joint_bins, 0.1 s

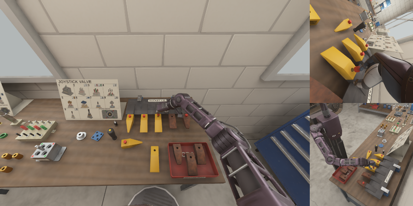R joints 60 11 -65 65 81 -58 -72, 562 83 115, 33 9 -94, -26 97 0, 16, tips 13 19 104, 12 59 105, 6 36 62, -8 34 55, -18 33 50. Torso joints 788. Base. Camera 129 19 651, 68 17 -71, 25 -97 0

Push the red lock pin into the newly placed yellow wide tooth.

127 127 128 125 128 129 125 50 128 128 128 128 128 128 128 128 128 128 128 128 128 128 128 128 128 128 128
